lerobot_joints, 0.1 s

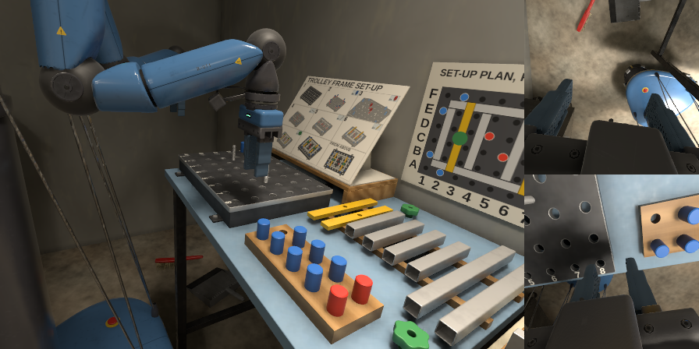R joints 18 -10 121 1 -111 -15, 350 -302 140, 1 1 -100, -5 -100 -1, 36. L joints 35 13 94 0 -107 -35, 433 464 132, 0 0 -100, 0 -100 0, 94. Torso joints 832. Base. Camera 35 -772 331, 54 77 -34, 83 -55 9
{"right_j1.pos": 18.2, "right_j2.pos": -10.0, "right_j3.pos": 121.2, "right_j4.pos": 0.7, "right_j5.pos": -111.0, "right_j6.pos": -14.8, "right_grip.pos": 38, "left_j1.pos": 35.2, "left_j2.pos": 12.9, "left_j3.pos": 93.6, "left_j4.pos": 0.0, "left_j5.pos": -106.5, "left_j6.pos": -35.1, "left_grip.pos": 100, "t1.pos": 831.6, "forward.pos": 0.0, "left.pos": 0.0, "turn_left.pos": 0.0}

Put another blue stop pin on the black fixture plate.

{"right_j1.pos": 29.8, "right_j2.pos": -9.8, "right_j3.pos": 117.5, "right_j4.pos": 0.0, "right_j5.pos": -107.4, "right_j6.pos": -26.7, "right_grip.pos": 38, "left_j1.pos": 35.1, "left_j2.pos": 12.9, "left_j3.pos": 93.7, "left_j4.pos": 0.0, "left_j5.pos": -106.5, "left_j6.pos": -35.1, "left_grip.pos": 100, "t1.pos": 831.6, "forward.pos": 0.0, "left.pos": 0.0, "turn_left.pos": 0.0}
